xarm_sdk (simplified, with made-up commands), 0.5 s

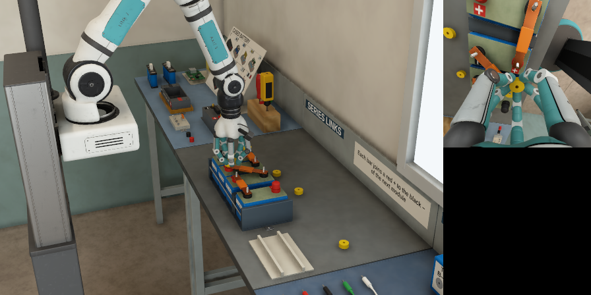R 463 21 1000, 0 0 -100, -77 63 0, 21, tips 0 -19 146, 18 -6 146, 11 14 147, -11 15 146, -18 -6 146. Base. Camera -42 -1555 1858, 26 86 -44, 95 -30 -3
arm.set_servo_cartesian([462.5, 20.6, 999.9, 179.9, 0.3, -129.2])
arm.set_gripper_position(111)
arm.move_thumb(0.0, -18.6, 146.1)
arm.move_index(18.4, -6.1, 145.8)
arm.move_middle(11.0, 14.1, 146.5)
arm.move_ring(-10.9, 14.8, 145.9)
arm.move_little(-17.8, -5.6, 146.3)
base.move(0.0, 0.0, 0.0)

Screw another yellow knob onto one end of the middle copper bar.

arm.set_servo_cartesian([467.3, -3.1, 991.0, 180.4, 0.1, -109.0])
arm.set_gripper_position(30)
arm.move_thumb(0.0, -6.2, 139.5)
arm.move_index(2.2, -0.2, 136.5)
arm.move_middle(-0.3, -0.4, 136.3)
arm.move_ring(-0.6, 1.1, 136.7)
arm.move_little(0.0, -1.4, 136.3)
